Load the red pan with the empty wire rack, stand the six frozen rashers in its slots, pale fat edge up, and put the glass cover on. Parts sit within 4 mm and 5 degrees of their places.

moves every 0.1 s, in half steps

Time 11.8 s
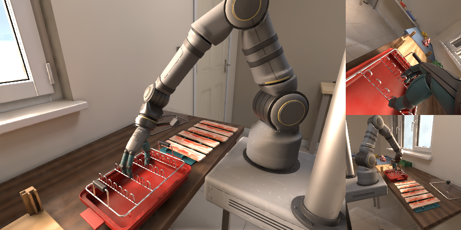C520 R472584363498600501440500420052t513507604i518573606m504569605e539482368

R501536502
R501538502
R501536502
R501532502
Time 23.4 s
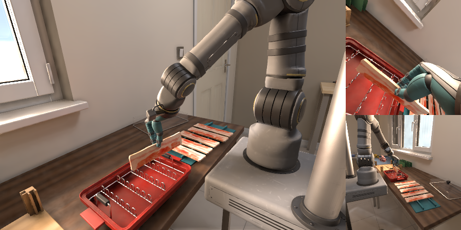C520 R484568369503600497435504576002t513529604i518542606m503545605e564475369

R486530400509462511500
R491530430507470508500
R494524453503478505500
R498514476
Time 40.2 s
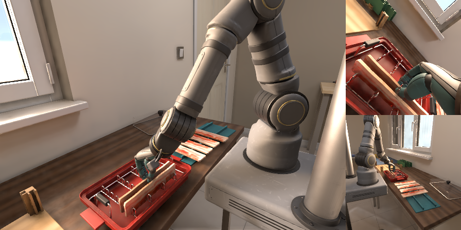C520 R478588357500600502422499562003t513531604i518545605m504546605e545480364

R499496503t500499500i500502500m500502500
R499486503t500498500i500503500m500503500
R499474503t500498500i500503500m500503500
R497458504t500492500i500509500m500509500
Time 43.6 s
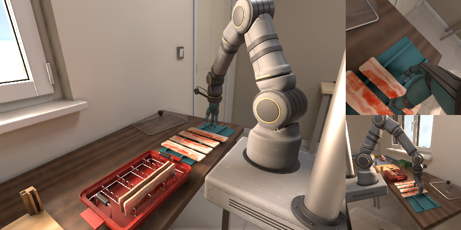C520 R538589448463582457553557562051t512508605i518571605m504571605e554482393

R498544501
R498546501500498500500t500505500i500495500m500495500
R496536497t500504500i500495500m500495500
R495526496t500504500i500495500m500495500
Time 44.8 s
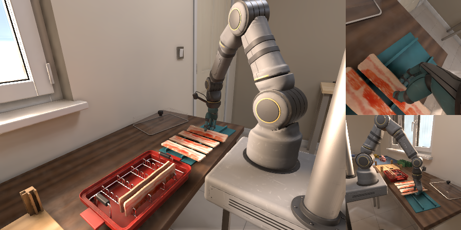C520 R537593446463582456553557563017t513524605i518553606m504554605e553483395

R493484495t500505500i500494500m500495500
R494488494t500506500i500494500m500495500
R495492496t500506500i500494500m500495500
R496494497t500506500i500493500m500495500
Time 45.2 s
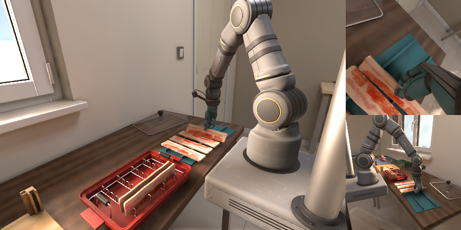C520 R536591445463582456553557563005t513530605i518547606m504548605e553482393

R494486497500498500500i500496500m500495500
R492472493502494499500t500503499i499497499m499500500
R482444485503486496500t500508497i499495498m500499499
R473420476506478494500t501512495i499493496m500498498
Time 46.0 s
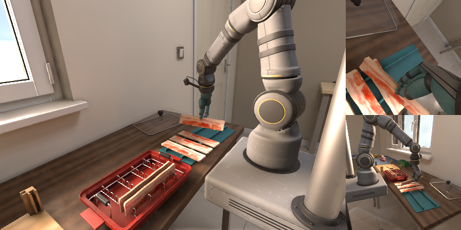C520 R527573438477587456541550577002t512532605i517545606m503547605e560477379

R399464400521442493500
R390478387524436494500
R387488378527432494500
R389492369528430496500
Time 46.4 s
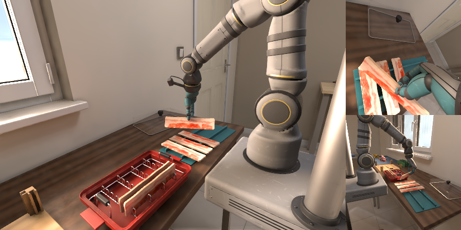C520 R511569422494593463514538592002t512532605i517545606m503546605e565475371

R393494365527430499500
R397496363527430503500
R402496360526430506500
R407496357525430509500
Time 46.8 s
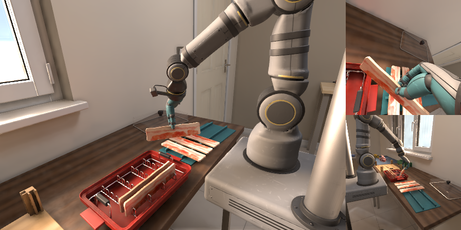C520 R495568401506597478478523595002t513532605i517545606m503546605e565475367

R413496354523430512500
R420498355521432513500
R429504363519434514500
R439512374518440515500
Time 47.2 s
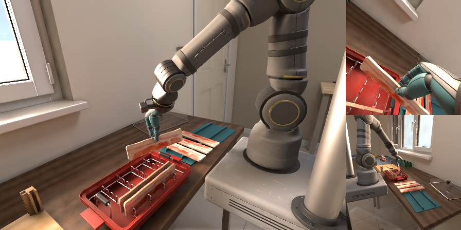C520 R482568378505600493443508582002t513532605i517545606m503546605e562475366

R454522395514448513500
R464528415511458512500
R476528440508468510500
R483522461504478507500
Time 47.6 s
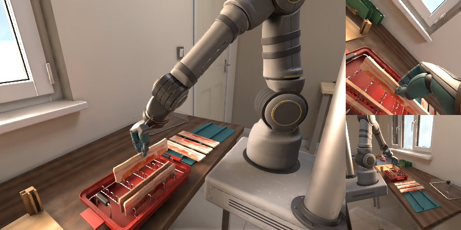C520 R475572364499600502424498565002t513532605i517545606m503546605e556476366

R491514480
hold
hold
hold
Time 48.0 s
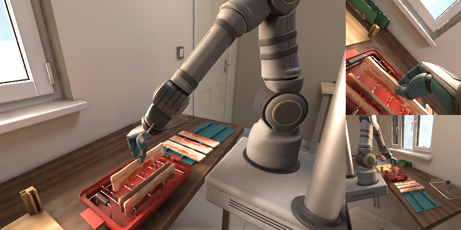C520 R474574361498600502421497561002t513532605i517545606m503546605e554477366

hold
R503510501501504506500
R502524499503506510500
R504536498
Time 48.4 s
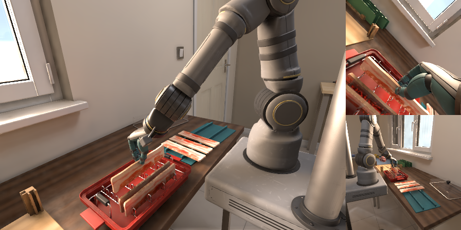C520 R474576360495600503422494562002t513532605i517545606m503546605e553477365

R502540499
R501538502
R501536502
R501534502t501511496
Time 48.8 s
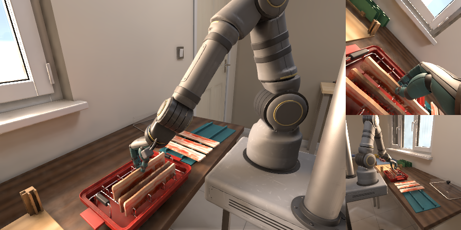C520 R474582360493600504423492563002t513532605i517545606m503546605e548478366

R501534502
R501532502
R499528503
R499518503
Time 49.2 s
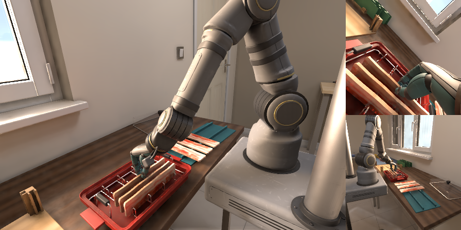C520 R474587360493600504422493563002t512531605i517545606m503546605e543480366

hold
hold
R501500502
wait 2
Rt500506498i500496498m500498499
R498498501t500499500i500499500m500500501
Ri500501500m500501500
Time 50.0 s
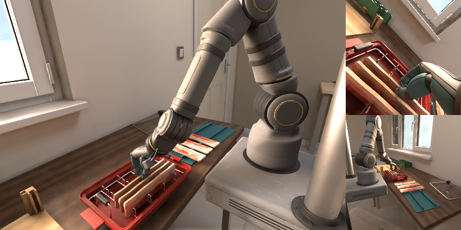C520 R474588360493600504423492563003t512531605i517545606m503546605e542481366

R498496501t500499500i500502500m500502500
R498486501t500498500i500503500m500503500
R499474503t500498500i500503500m500503500
R497458504t500492500i500510500m500508500
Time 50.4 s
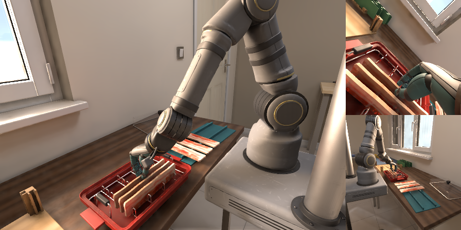C520 R473586360493600504423492563008t512528605i517548606m503549605e543480366

R496448509t501488500i500514500m500513500
R493444533498488496500t501484500i500518500m500517500
R493450561494474494500t500483500i500517500m500516500
R492458580495464491500t500488500m500512500
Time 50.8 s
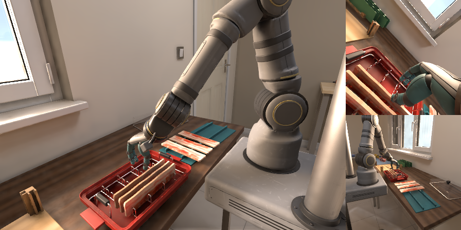C520 R473578364495600503419494559039t513514605i518566606m503565606e551477366

R494468584494462489500i500506499
R496478575495464491500
R498486567495466491500
R499492564496468493500
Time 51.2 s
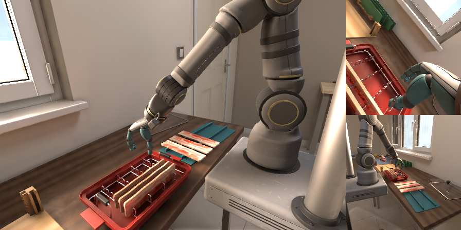C520 R472574376501600499409501542052t513507605i518571605m503572605e557476368

R500496562498468492500
R504498562499468494500
R507500562500466491500
R510500563500464491500
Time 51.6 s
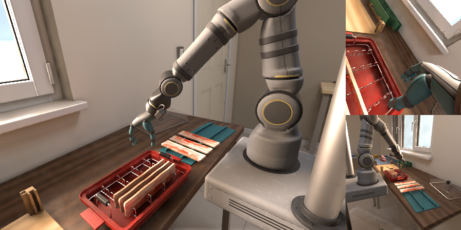C520 R473574385505600498404506526053t513506605i518572605m503572605e557476371

R514502563499462489500
R520502565499458489500
R526502568499452489500
R536504574499446487500
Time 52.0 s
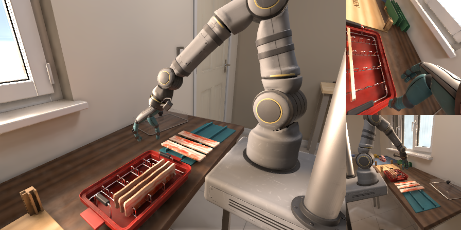C520 R476575395512599499401512505053t513506605i518572605m503572605e556477377

R546506580500440484500
R565508585504434482500
R582510587506426478500
R597514581509424479500
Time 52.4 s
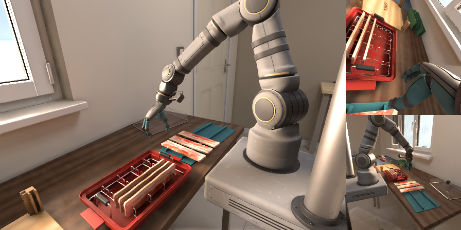C520 R485576408520598506406521472053t513506605i518572605m503572605e556479385

R606518572510426481500
R607530557511434483500
R604540543510444485500
R591552532509454488500
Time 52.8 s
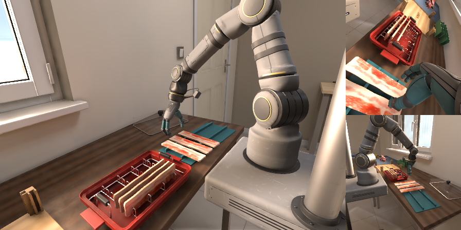C520 R502580419525595520425532441053t513506605i518572605m503572605e558480389

R577560524507464492500
R560554517505474493500
R543542511504482495500
R524526507
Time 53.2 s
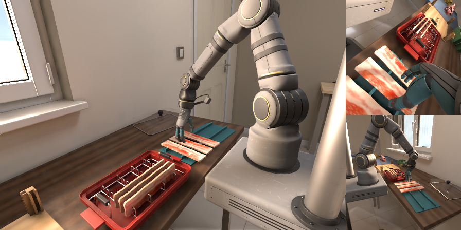C520 R513588422524593527438536431053t513506605i518572605m503572605e559481393

hold
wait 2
R500500500
hold
hold
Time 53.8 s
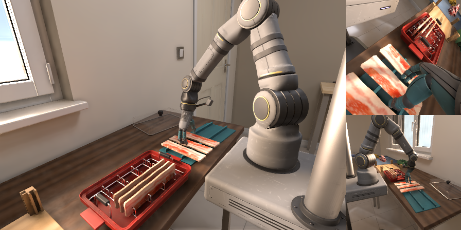C520 R514590422524593528439537430053t513506605i518572605m503572605e559482394

hold
hold
R500498500
hold
hold
R500500500
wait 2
R499508503
R500516504
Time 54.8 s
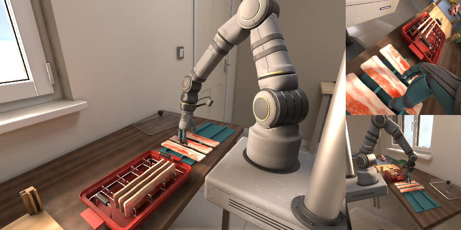C520 R514590422524593528439537430053t513506605i518572605m503572605e559482394

R500520504
R503520505
R509514511506500494500
R514508517512500489500
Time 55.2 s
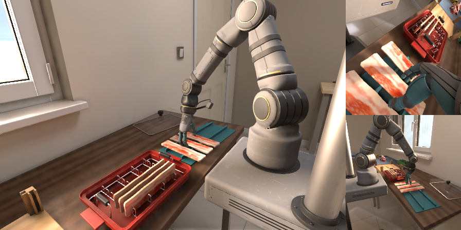C520 R515593423525592529440539430052t513506605i518572605m503571605e558483396

R521504525517500486500
R523502529518500483500
R522500527518500483500
R516494521517500486500
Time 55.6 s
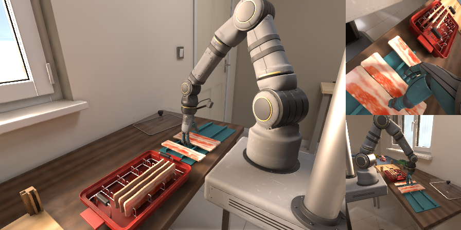C520 R518593428533586538444550434053t513506605i518572605m503572605e556482395

R506484506514500488500
R495474496511500491500
R492476490508500493500
hold
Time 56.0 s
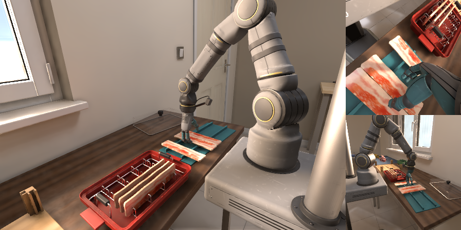C520 R518590427537582543446557438053t513506605i518572605m503572605e555481391

hold
hold
hold
R496512497t500501500i500497500m500497500
R495524496t500503500i500495500m500495500
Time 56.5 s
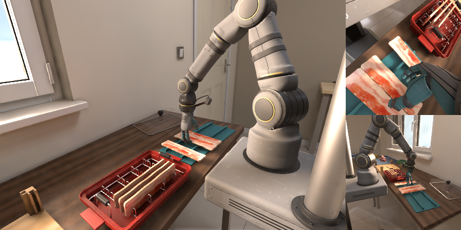C520 R518590427537582544446557438053t513507605i518571605m503572605e555481390

R495536496i500495500m500495500
R497540499t500503499i500495500m500495499
R501536502t500503499i500495500m500495499
R503526505t500504500i500495500m500495500
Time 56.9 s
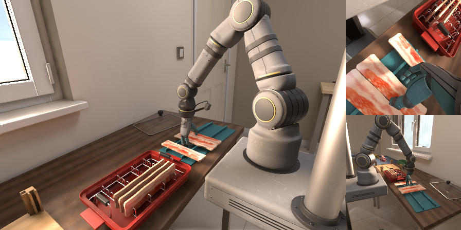C520 R518596427537582543446557438042t513510604i517565605m503565605e553483394

R506518506t500505500i500495500m500496500
R507510508t500505500i500495500m500496500
R506496506t500505500i500496500m500496500
R505484504t500504500i500496500m500496500
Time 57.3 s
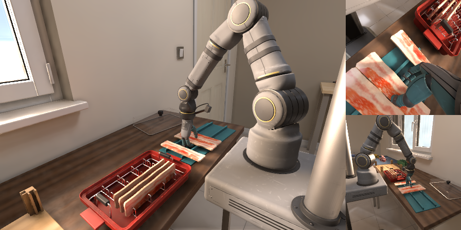C520 R518597427537582543446557438031t513515604i517559605m503559605e553484395

R502474504t500504500i500496500m500496501
R503470505t500504500i500496500m500496500
R507472508t500505500i500496500m500496500
R508478510i500496500m500495500
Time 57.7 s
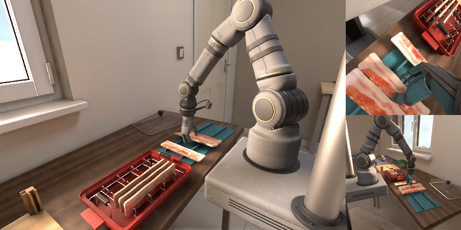C520 R519593428537582544446557438023t513520604i517555605m503555605e554482393

R507482508t500505500i500496500m500495500
R504488507t500505500i500495500m500495500
R503492505t500505500i500495500m500495500
R500494504t500505500i500495500m500495500
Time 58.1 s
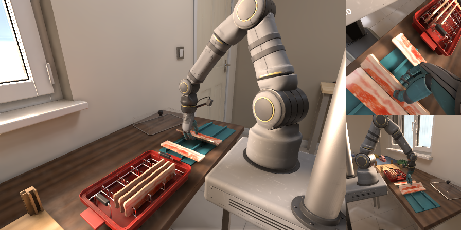C520 R520591429537582543446557438012t513525605i517550605m503549605e555481392

R495486503498504501500t500505500i500495500m500495500
R483472502498506501500t500505500i500495500m500494500
R467448502496514502500t500505500i500495500
R450426500494518506500t500502499i500498499m500499499
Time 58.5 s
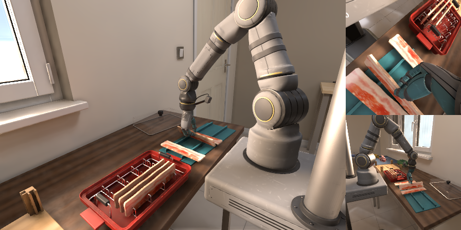C520 R518588429538583542444556439004t513529605i518545606m503544606e556481390

R431412499491526509500t500506498i500496498m500499499
R415408495491534512500t500510496i500494497m500498498
R393420488487542514500t501512496m500497498
R377438481487550518500i499493497m501495498
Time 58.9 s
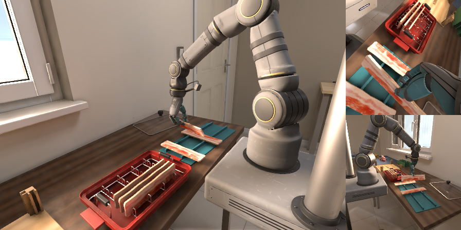C520 R505574428540586531432550447002t513530604i518544605m503545605e555480388

R368458468487560521500
R365474454487566526500
R370484435489570529500m500496498
R383490421492572532500
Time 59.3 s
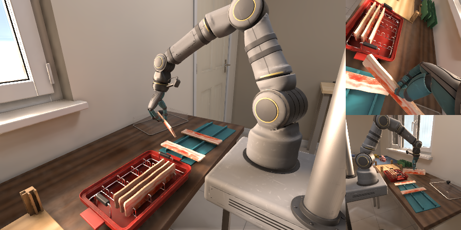C520 R484569421536593512412538471002t513530604i517544605m504544606e550482390

R403494407495572532500
R423494398497570531500
R445496393500564530500
R461496392501560527500
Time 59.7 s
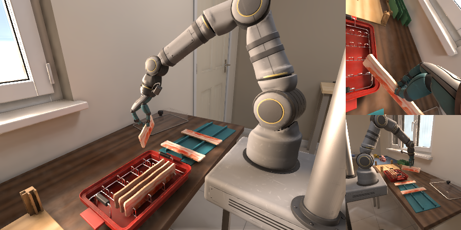C520 R470568406523597499403523506002t513530604i517544605m503544605e550480382

R474496391503554526500
R484496392504550523500
R493500396504544520500
R500504402503540519500
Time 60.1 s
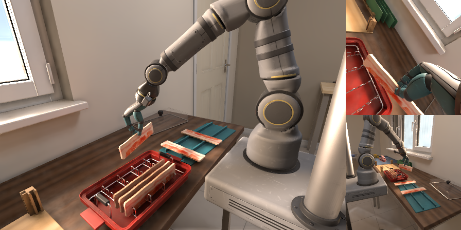C520 R467568389510599498406510534002t513530604i517544605m503544605e553477372

R506510408504536516500
R510514410504534516500
R512518414505532513500
R513522420505530513500
